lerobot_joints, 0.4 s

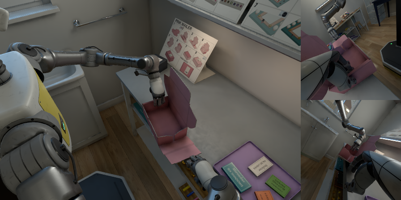R joints 9 65 -21 105 120 -55 -73, 494 -318 856, 9 39 -92, 21 89 40, 39, tips 14 23 134, 25 79 135, 6 79 135, -11 79 131. L joints 45 40 -50 99 88 -71 -51, 578 102 856, 0 0 -100, 22 97 0, 3, tips 16 -35 134, 26 -55 135, 8 -55 134, -11 -54 131. Torso joints 771. Base. Camera 212 -546 1637, 32 63 -71, 86 -51 -7
{"right_j1.pos": 9.3, "right_j2.pos": 64.6, "right_j3.pos": -21.3, "right_j4.pos": 104.8, "right_j5.pos": 119.6, "right_j6.pos": -55.2, "right_j7.pos": -72.9, "right_grip.pos": 38, "right_thumb_x.pos": 14.1, "right_thumb_y.pos": 23.1, "right_thumb_z.pos": 133.6, "right_index_x.pos": 24.5, "right_index_y.pos": 78.7, "right_index_z.pos": 135.1, "right_middle_x.pos": 6.3, "right_middle_y.pos": 78.7, "right_middle_z.pos": 135.1, "right_ring_x.pos": -11.4, "right_ring_y.pos": 79.5, "right_ring_z.pos": 130.9, "left_j1.pos": 45.3, "left_j2.pos": 40.3, "left_j3.pos": -49.9, "left_j4.pos": 98.5, "left_j5.pos": 88.2, "left_j6.pos": -71.1, "left_j7.pos": -50.6, "left_grip.pos": 3, "left_thumb_x.pos": 16.1, "left_thumb_y.pos": -35.3, "left_thumb_z.pos": 133.6, "left_index_x.pos": 25.6, "left_index_y.pos": -54.8, "left_index_z.pos": 135.3, "left_middle_x.pos": 7.6, "left_middle_y.pos": -55.0, "left_middle_z.pos": 134.1, "left_ring_x.pos": -11.1, "left_ring_y.pos": -54.3, "left_ring_z.pos": 131.4, "t1.pos": 771.3, "forward.pos": 0.0, "left.pos": 0.0, "turn_left.pos": 0.0}

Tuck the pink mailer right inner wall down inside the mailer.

{"right_j1.pos": 10.2, "right_j2.pos": 62.8, "right_j3.pos": -23.4, "right_j4.pos": 104.7, "right_j5.pos": 119.0, "right_j6.pos": -53.3, "right_j7.pos": -73.2, "right_grip.pos": 39, "right_thumb_x.pos": 14.3, "right_thumb_y.pos": 22.4, "right_thumb_z.pos": 133.7, "right_index_x.pos": 24.5, "right_index_y.pos": 79.3, "right_index_z.pos": 135.1, "right_middle_x.pos": 6.3, "right_middle_y.pos": 78.9, "right_middle_z.pos": 135.2, "right_ring_x.pos": -11.5, "right_ring_y.pos": 79.4, "right_ring_z.pos": 131.0, "left_j1.pos": 45.3, "left_j2.pos": 40.3, "left_j3.pos": -49.9, "left_j4.pos": 98.5, "left_j5.pos": 88.2, "left_j6.pos": -71.1, "left_j7.pos": -50.6, "left_grip.pos": 0, "left_thumb_x.pos": 19.1, "left_thumb_y.pos": -72.3, "left_thumb_z.pos": 116.5, "left_index_x.pos": 19.3, "left_index_y.pos": -33.1, "left_index_z.pos": 124.0, "left_middle_x.pos": 6.0, "left_middle_y.pos": -45.8, "left_middle_z.pos": 129.2, "left_ring_x.pos": -10.9, "left_ring_y.pos": -46.1, "left_ring_z.pos": 128.2, "t1.pos": 771.7, "forward.pos": 0.0, "left.pos": 0.1, "turn_left.pos": 0.0}
